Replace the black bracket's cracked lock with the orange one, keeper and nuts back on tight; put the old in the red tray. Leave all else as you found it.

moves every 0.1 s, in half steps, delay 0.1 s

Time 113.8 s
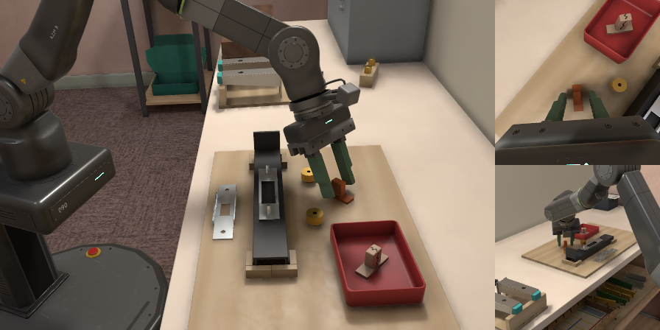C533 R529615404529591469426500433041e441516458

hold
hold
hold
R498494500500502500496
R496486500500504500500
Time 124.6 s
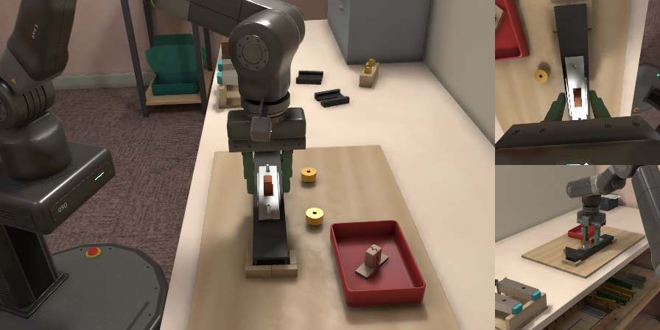C533 R500609399500600500400500501044e432512449

R498492500
R498486500
R498476502500498500500
R500464504500494500500
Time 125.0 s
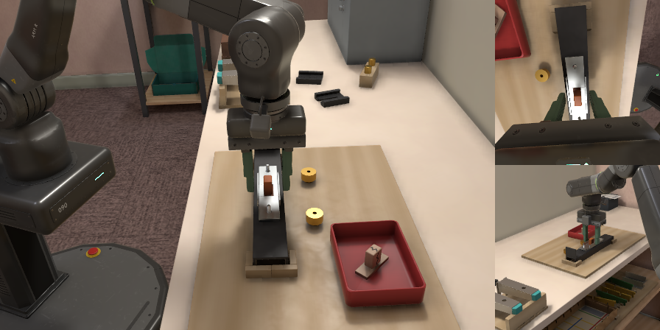C533 R500607398499600500400499501044e432512449

R507462509500480498500
R514472517500460498500
R521486524500442500500
R528494531500428500500
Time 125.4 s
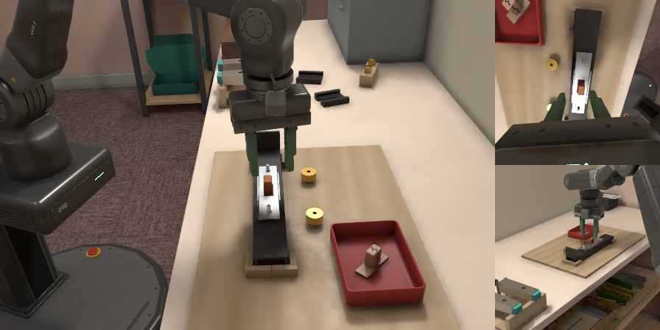C533 R502601401500600500402500479044e430510450

R530500535500418500500
R528500535500416500500
R530500535500416500500
R530500533500418500500
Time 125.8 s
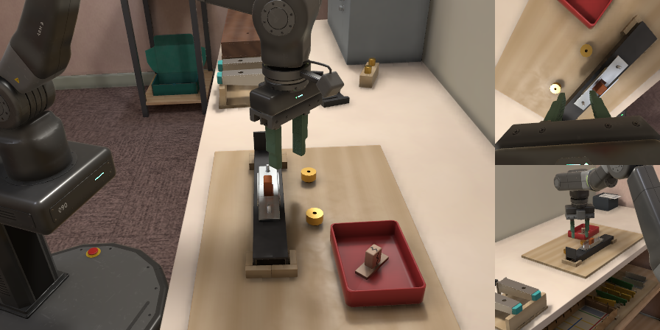C533 R509601408500600500433500426044e434512453

R526506531500418500500
R523510526500416500500
R518516520500416500500
R512522515500416498500
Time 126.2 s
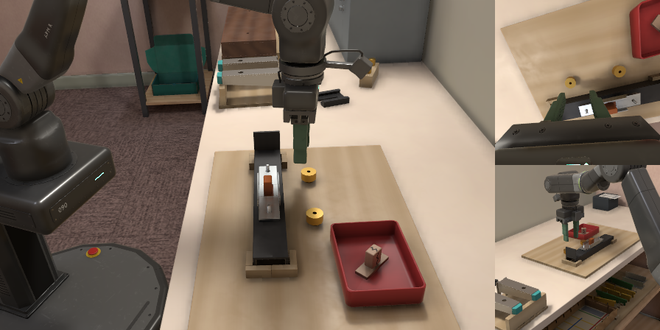C533 R515603414499600500490500401044e437514456

R509524513500418498500
R507526511500424500500
R505522508500436500500
R503514506500456500500
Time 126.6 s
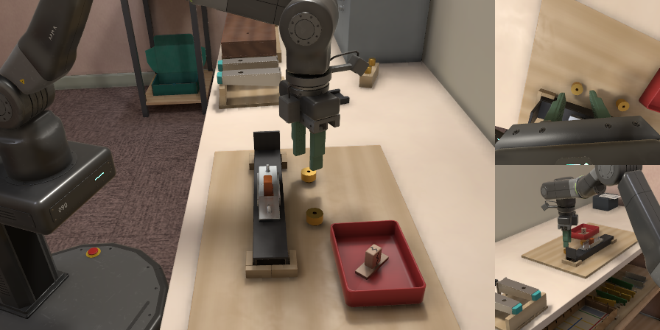C533 R518608417500600500548500412044e440516457

R500506504500476500500
hold
hold
hold
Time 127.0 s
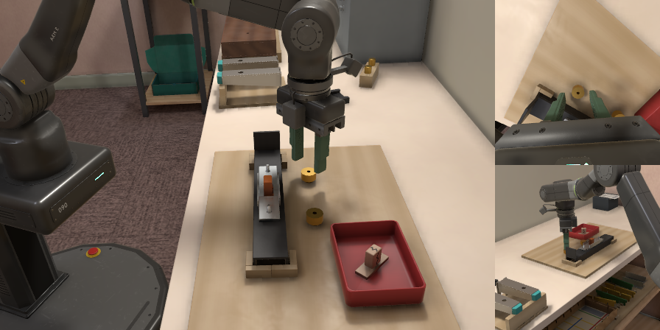C533 R518610418500600500561500421044e441517457

R498504500
R498510500
R498518498500498500500
R498524498
R498522500
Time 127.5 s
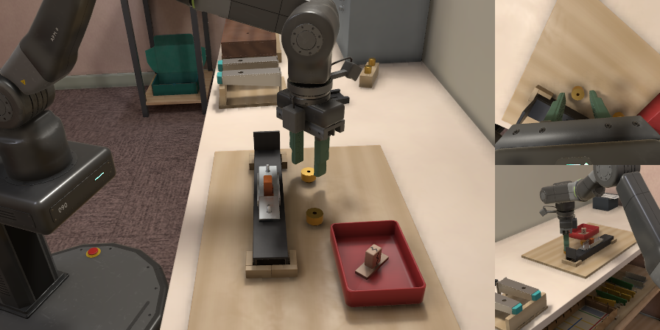C533 R518612417500600500561500421044e442518457

R498514500
hold
R498500500
hold
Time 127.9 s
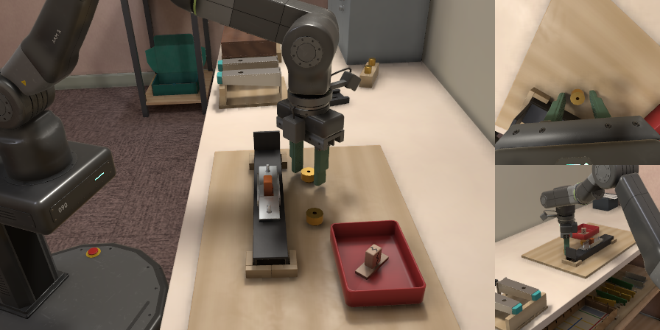C533 R518616417500600500562500421044e443519456

hold
R498498500500500500476
hold
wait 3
R498498500500500498494
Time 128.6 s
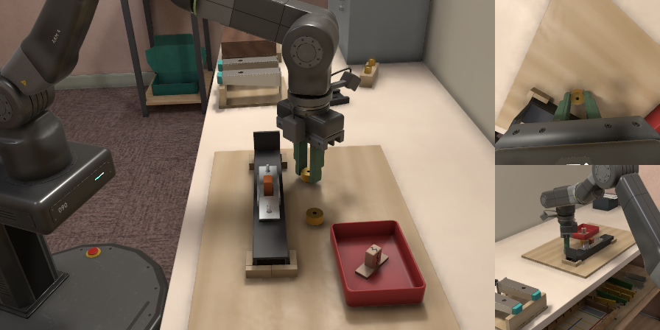C533 R518616417500600500562500421024e443519456

R498496500
R498492500500496500500
R498480500500484500500
R496468500500466500500
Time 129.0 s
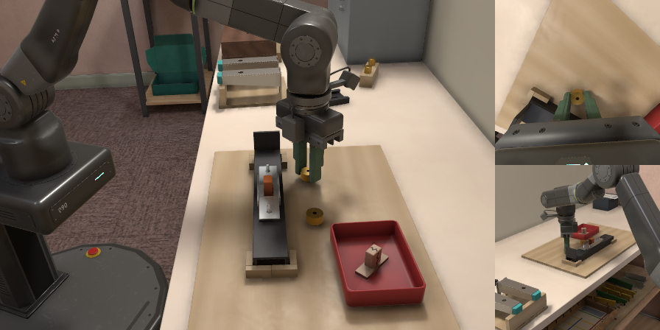C533 R518615417500600500562500422024e443519456

R494458499500446500500
R492454499500428500500
R486456498500418500500
R479462494500416500500
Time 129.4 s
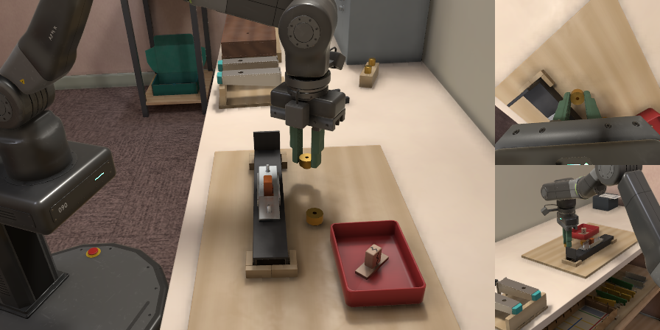C533 R517607417500600500588500452024e440516457

R471474491500416500500
R461482490500416500500
R455490489500418500500
R452492487500418500500
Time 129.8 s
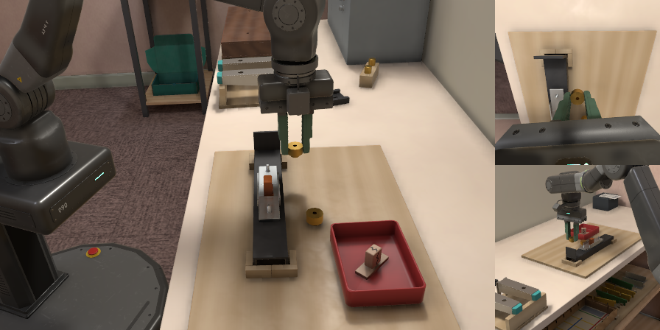C533 R511601415500600500599500514024e434511457

R456496487500424500500
R465500490500440500500
R475504495500460500500
R488506497500480500500
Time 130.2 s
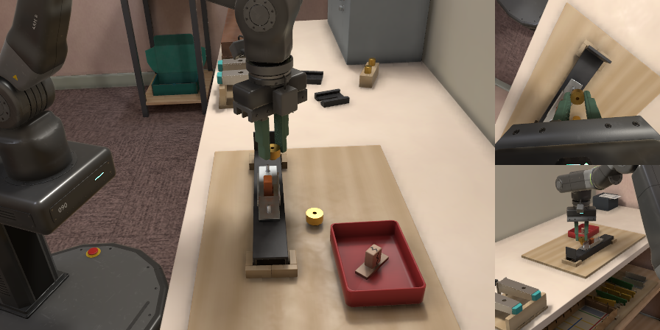C533 R501601412500600500575500566024e427506457

R496504500
R498502500500498500500
hold
hold
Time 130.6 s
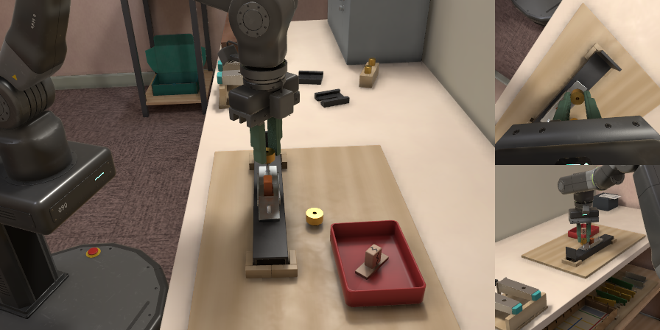C533 R500602412500600500571500571024e428507456

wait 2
R498500502
R498504502
R500506500
R500506500
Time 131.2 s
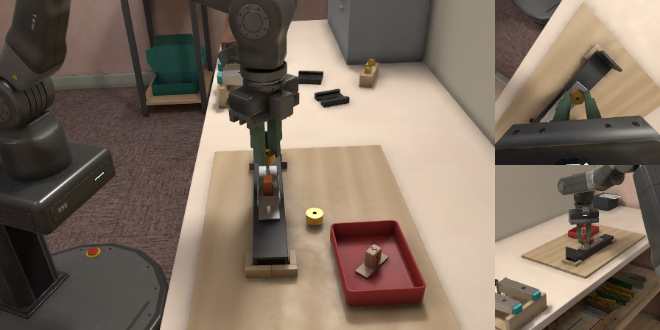C533 R500603412500600500571500571024e428507456

R498506500
R498504500
R498502500
hold
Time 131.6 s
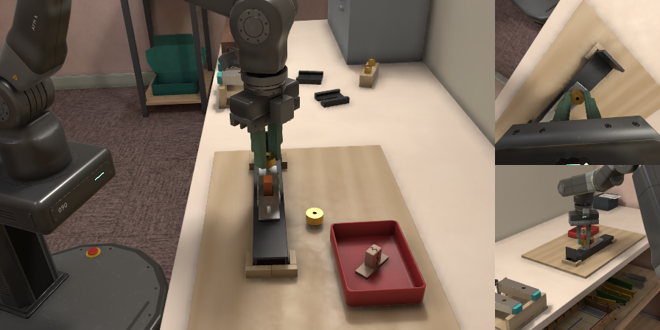C533 R501604412500600500571500571024e428507456

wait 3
R498500502
R498504502
R498508500500502500500
R498506500500514500500
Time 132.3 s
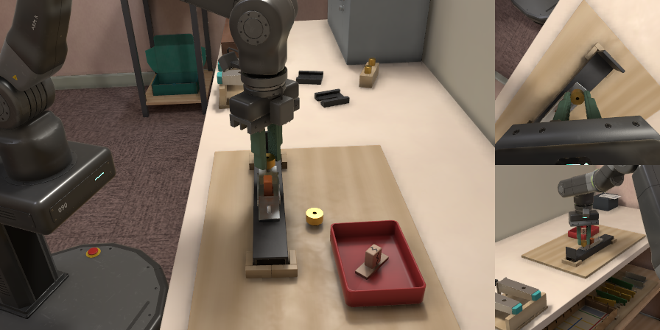C533 R500605412500600500571500571024e429507456

R498500500500530500500
R498500500500564500500
R498500500500594500500
R498500500500606500500
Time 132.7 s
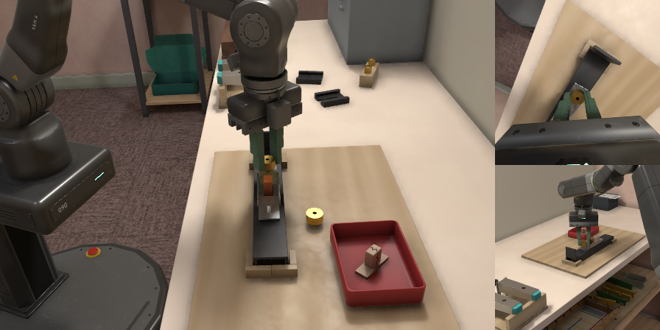C533 R500606412500600500591500541024e429507456

R498500500500608500500
R498500500500608500500
R498500500500610500500
R498500500500610500500
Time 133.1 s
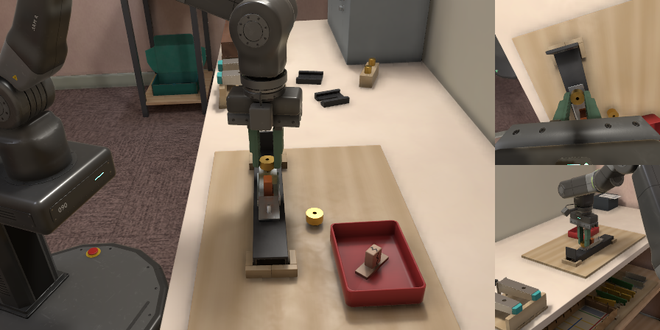C533 R500606412500600500596500471024e429507456

R498500500500608500500
R498500500500608500500
R498500500500610500500
R498500500500610500500
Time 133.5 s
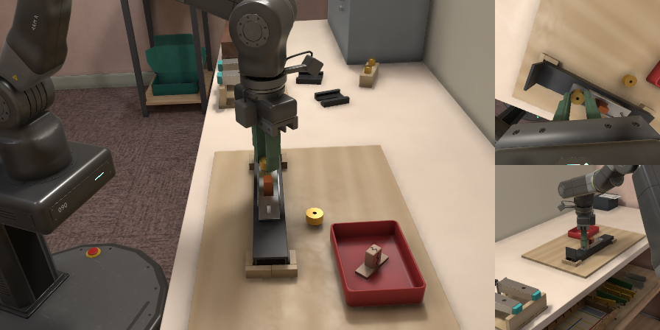C533 R500606412500600500543500410024e429507456

R500500500500610500500
R500500500500610500500
R500500500500608500500
R500500500500608500500
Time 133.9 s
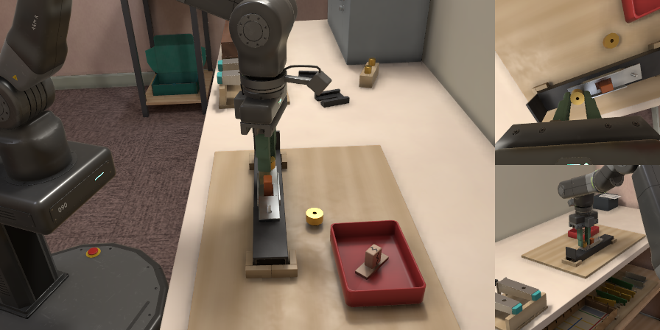C533 R500606412500600500461500408024e429507456

R500500500500610500500
R500500500500610500500
R498500500500608500500
R498500500500608500500
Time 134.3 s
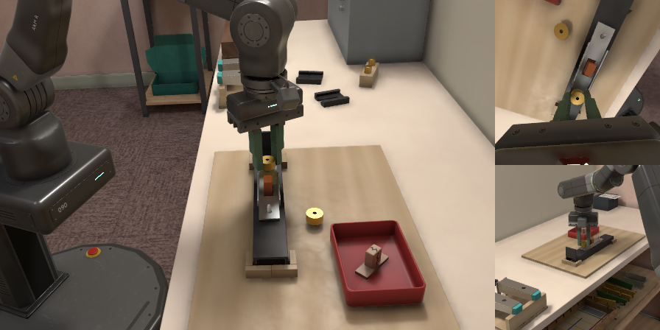C533 R500606412500600500406500466024e429508456

R498500500500610500500
R498500500500610500500
R498500500500610500500
R498500500500608500500
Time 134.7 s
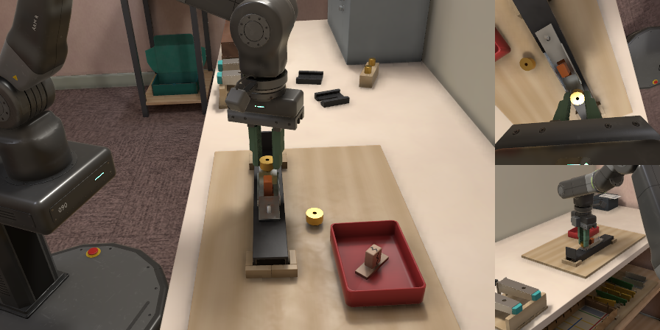C533 R500606412500600500412500547024e429507456

R498500500500608500500
R498500500500610500500
R498498500500604500500
R498498500500576500500
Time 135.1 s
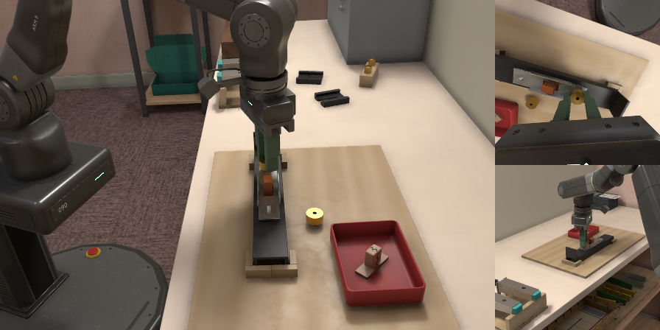C533 R500606412500600500475500597024e429508456

R498498500500544500500
R498498500500520500500
hold
hold
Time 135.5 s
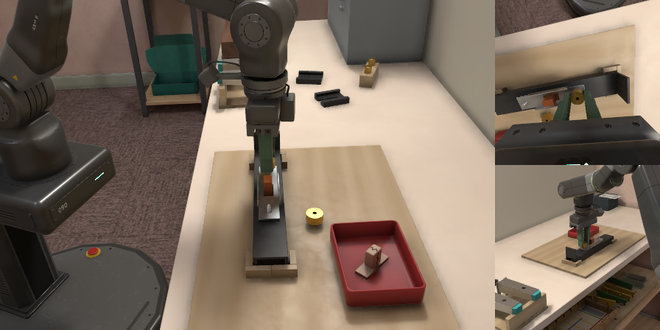C533 R500606412500600500515500599024e429508456

R498498500500500500511
hold
hold
hold
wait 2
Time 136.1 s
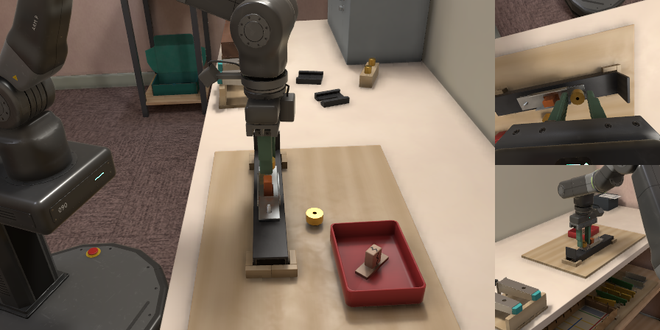C533 R500606412500600500515500599035e429508456

R498498500500496500500
R498498500500474500500
R500498502500446500500
R500496502500418500500
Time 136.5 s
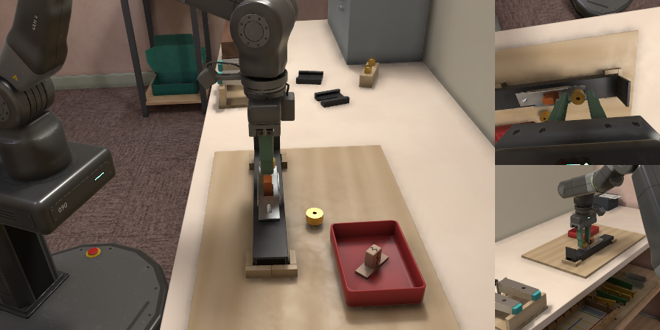C533 R500606412500600500501500600035e429508456

R498496500500400500500
R498496500500392498500
R498496500500390498500
R498498500500392500500
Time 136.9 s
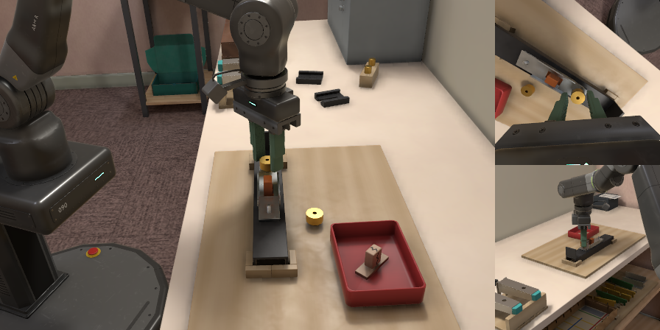C533 R501605412500600500432500573035e429507456

R498500500500392500500
R498500500500390500500
R498498502500390500500
R498498502500390500500
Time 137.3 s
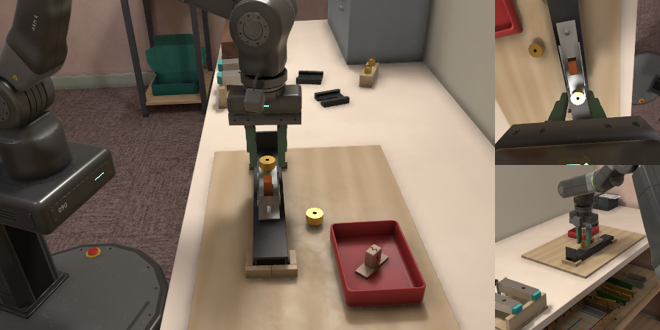C533 R500605412500600500401500488035e428507456

R498498500500390500500
R498498500500390500500
R498498500500390500500
R498498500498390500500
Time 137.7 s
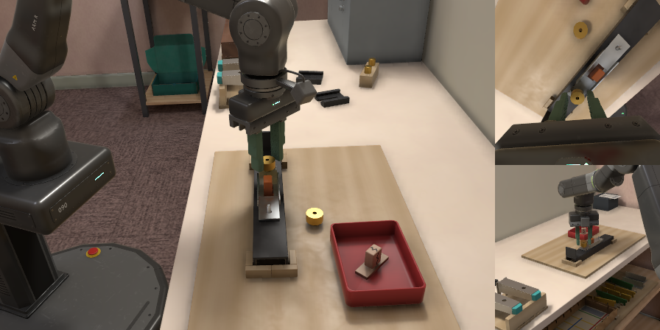C533 R500605412500600500434500425035e428507456

R500498500498390500500
R500498502500390500500
R498498502500392500500
R498498500500392500500
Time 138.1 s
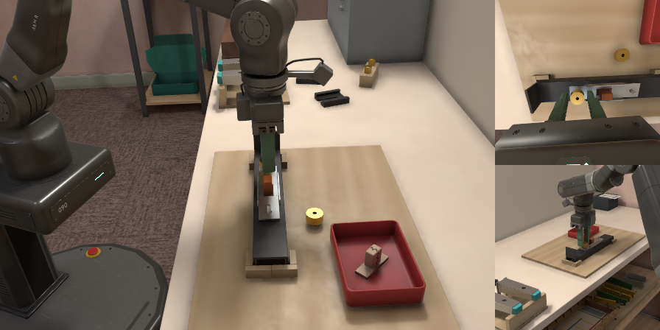C533 R501605412500600500512500401035e429507456

R498498500500390500500
R498500500500390500500
R498500500500390500500
R498500500500390500500
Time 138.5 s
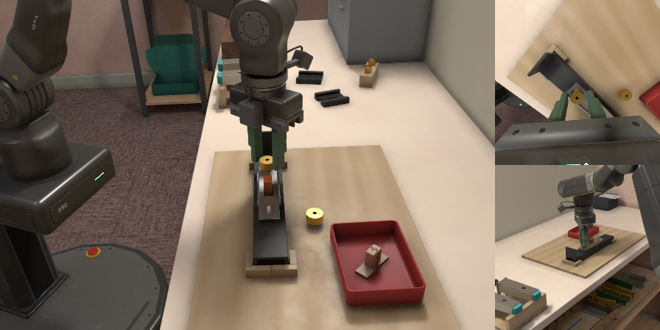C533 R500605412500600500587500451035e429507456

R498500500500390500500
R498500502500390500500
R498500502500394500500
R498498500500410500500
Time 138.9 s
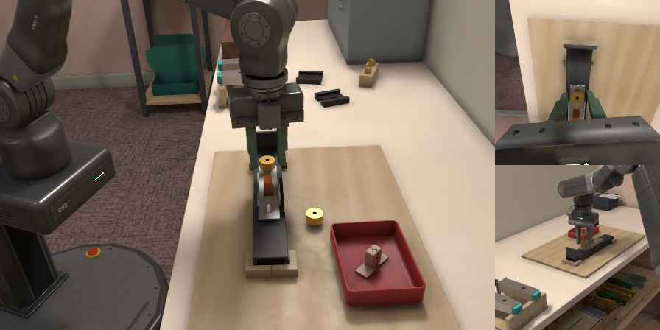C533 R500605412500600500598500522035e429507456

R498498500500432498500
R498500500500462498500
hold
hold
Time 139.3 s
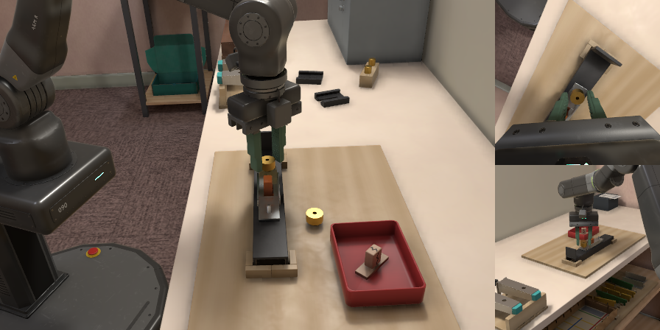C533 R500605412500600500580500560035e428507456

hold
R498498502500500500485
hold
R500498500
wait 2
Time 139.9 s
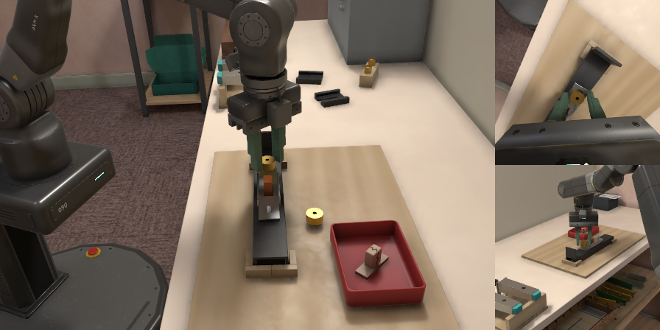C533 R500605412500600500580500560025e429507456

hold
R498498500500516500494
R498498500500540500500
R498498500500568500500
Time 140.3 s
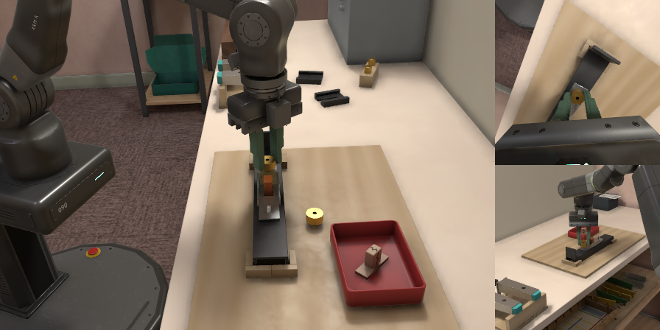C533 R500605412500600500588500548024e429507456

R498498500500592500500
R498498500500604500500
R498498502500608500500
R500498502500610500500
